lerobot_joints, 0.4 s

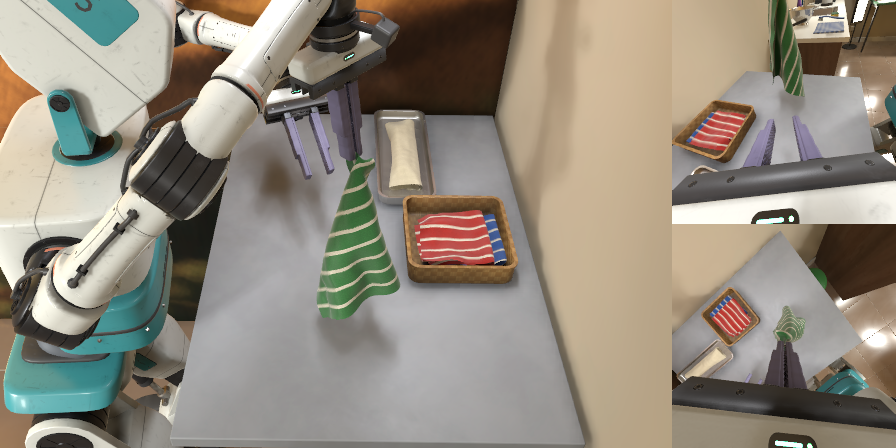R joints 141 9 -104 59 -52 110 105, 457 -74 371, 13 -6 -99, -81 -58 -7, 3. L joints 99 77 -91 121 -49 48 -43, 424 136 171, 23 -81 -53, -96 -27 0, 33. Torso joints 301. Base. Camera 357 -829 938, 8 72 -68, 99 -10 0
{"right_j1.pos": 140.9, "right_j2.pos": 8.7, "right_j3.pos": -103.6, "right_j4.pos": 58.7, "right_j5.pos": -51.9, "right_j6.pos": 109.7, "right_j7.pos": 104.5, "right_grip.pos": 2, "left_j1.pos": 98.7, "left_j2.pos": 77.1, "left_j3.pos": -91.0, "left_j4.pos": 120.9, "left_j5.pos": -48.9, "left_j6.pos": 47.5, "left_j7.pos": -42.9, "left_grip.pos": 26, "t1.pos": 301.4, "forward.pos": 0.0, "left.pos": 0.0, "turn_left.pos": 0.0}

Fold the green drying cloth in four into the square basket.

{"right_j1.pos": 140.9, "right_j2.pos": 8.7, "right_j3.pos": -103.6, "right_j4.pos": 58.7, "right_j5.pos": -51.9, "right_j6.pos": 109.7, "right_j7.pos": 104.6, "right_grip.pos": 2, "left_j1.pos": 98.7, "left_j2.pos": 77.1, "left_j3.pos": -91.0, "left_j4.pos": 120.9, "left_j5.pos": -48.9, "left_j6.pos": 47.5, "left_j7.pos": -42.9, "left_grip.pos": 26, "t1.pos": 301.4, "forward.pos": -0.1, "left.pos": 0.0, "turn_left.pos": 0.0}
